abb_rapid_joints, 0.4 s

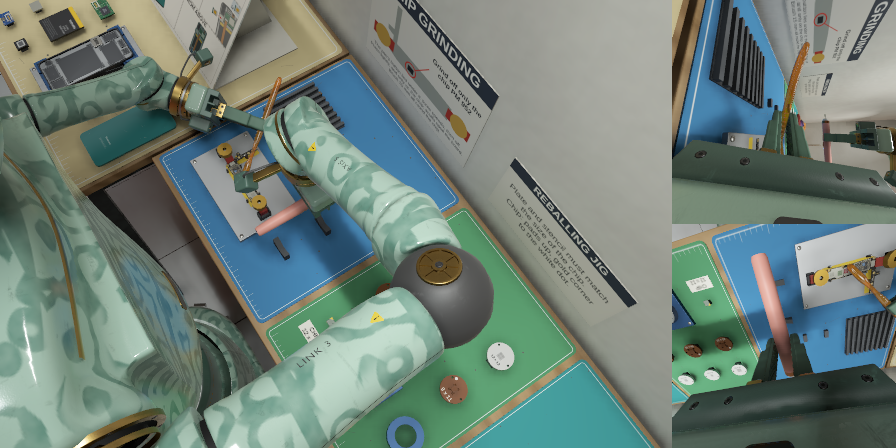R joints 93 2 -114 94 -120 79 73, 387 39 142, 7 0 -100, 0 100 0, 19. L joints -10 26 0 87 134 -59 -20, 404 241 62, 64 -75 -16, -19 -35 92, 9. Torso joints 405. Base. Camera 189 -283 990, 23 29 -93, 84 -55 3
T_ROB_R: MoveAbsJ [93.1,2.1,-113.5,94.5,-119.9,78.9,72.9], vmax, fine, tool0;
T_ROB_R: g_MoveTo 18.7;
T_ROB_L: MoveAbsJ [-10.4,25.7,0.3,87.2,134.0,-58.9,-20.4], vmax, fine, tool0;
T_ROB_L: g_MoveTo 8.8;
Set_torso [404.9];
Set_base [0.0,0.0,0.0];

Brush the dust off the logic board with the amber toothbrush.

T_ROB_R: MoveAbsJ [93.1,2.1,-113.5,94.6,-119.9,78.9,73.0], vmax, fine, tool0;
T_ROB_R: g_MoveTo 0.2;
T_ROB_L: MoveAbsJ [-10.3,25.4,0.7,86.7,133.8,-59.1,-21.3], vmax, fine, tool0;
T_ROB_L: g_MoveTo 0.0;
Set_base [0.0,-0.1,0.0];
